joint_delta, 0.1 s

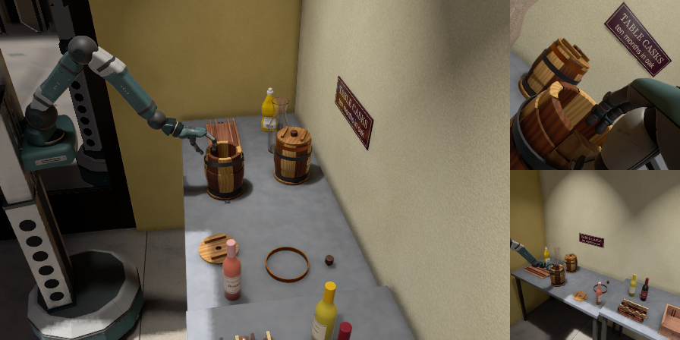R joints 22 34 113 -27 0, 654 -219 211, 37 -15 -92, 85 -34 40, 40, tips 15 20 124, 24 74 125, 6 74 125. Torso joints 733. Base. Camera 306 -1668 1169, 29 76 -58, 93 -36 1

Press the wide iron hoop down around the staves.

R503526487490501499t500500500i500500500m500501500 B500500500
